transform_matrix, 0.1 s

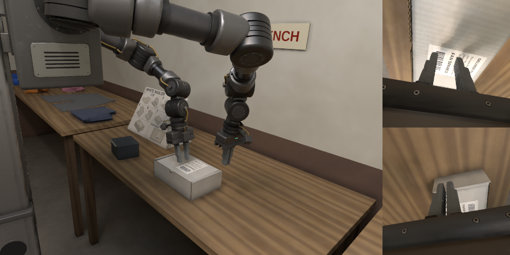R 556 -166 161, 1 14 -99, -99 -15 -3, 4. L 487 24 109, 6 -19 -98, 99 16 3, 30. Base. Camera -41 -848 583, 51 80 -32, 85 -53 4
right matrix: 0.153 -0.988 0.006 0.556 -0.978 -0.150 0.142 -0.166 -0.140 -0.028 -0.990 0.161; gripper: 0.004
left matrix: -0.154 0.986 0.060 0.487 0.968 0.163 -0.190 0.024 -0.197 0.029 -0.980 0.109; gripper: 0.030
base: 0.000 0.000 0.000

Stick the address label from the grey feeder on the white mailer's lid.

right matrix: 0.153 -0.988 0.007 0.552 -0.980 -0.151 0.134 -0.170 -0.131 -0.027 -0.991 0.164; gripper: 0.044
left matrix: -0.156 0.986 0.049 0.485 0.973 0.163 -0.165 0.052 -0.171 0.022 -0.985 0.132; gripper: 0.070
